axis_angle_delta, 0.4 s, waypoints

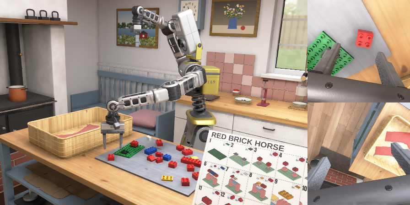R 399 -63 536, 0 0 -100, 0 100 0, 110. L 507 506 73, 0 0 -100, 100 7 0, 64. Base. Camera 393 1793 618, -6 -97 -24, -100 5 3

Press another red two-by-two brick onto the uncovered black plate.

right position: 0.0 0.0 0.0
left position: 0.9 1.2 -0.9; rotation: 0.25 0.03 0.97 1.9
base: 0.0 0.0 0.0
